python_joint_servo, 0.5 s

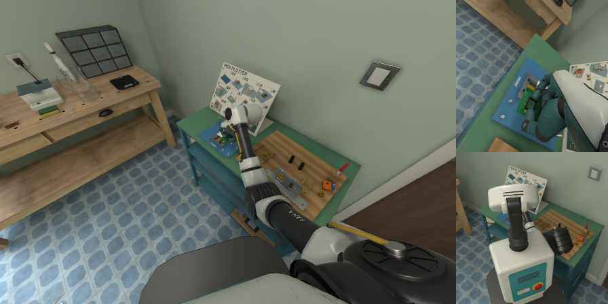R joints 39 -1 80 16 -85 -27, 616 -170 100, -1 -1 -100, 86 51 -1, 10, tips 17 29 106, 18 64 108, 6 45 63, -10 42 56, -22 42 51. Torso joints 358. Base. Head -15 48. Camera 83 -23 655, 62 -17 -76, -26 -97 1
arm.servo_j([0.681, -0.018, 1.393, 0.288, -1.481, -0.470])
arm.gripper.move(0.010)
arm.move_thumb(0.017, 0.029, 0.106)
arm.move_index(0.018, 0.064, 0.108)
arm.move_middle(0.006, 0.045, 0.063)
arm.move_ring(-0.010, 0.042, 0.056)
arm.move_little(-0.022, 0.042, 0.051)
torso.move(0.358)
base.move(0.000, 0.000, 0.000)
head.move(-0.260, 0.837)

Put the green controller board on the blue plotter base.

arm.servo_j([0.634, -0.009, 1.278, 0.303, -1.328, -0.512])
arm.gripper.move(0.000)
arm.move_thumb(0.018, 0.038, 0.103)
arm.move_index(0.019, 0.055, 0.104)
arm.move_middle(0.006, 0.044, 0.064)
arm.move_ring(-0.010, 0.043, 0.056)
